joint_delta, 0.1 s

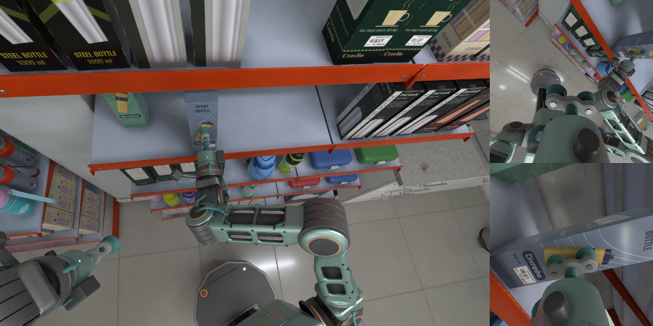R joints 142 -1 51 96 82 37 114, 662 -117 133, 94 -35 1, -1 1 100, 40. L joints 168 12 13 65 -75 -92 -86, 458 175 279, 21 -25 -94, 14 -95 29, 40. Torso joints 845. Camera 364 7 760, 25 -27 -93, -47 -87 13

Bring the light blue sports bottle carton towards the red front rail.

R512489486508493488515500 L469512483494544584458500
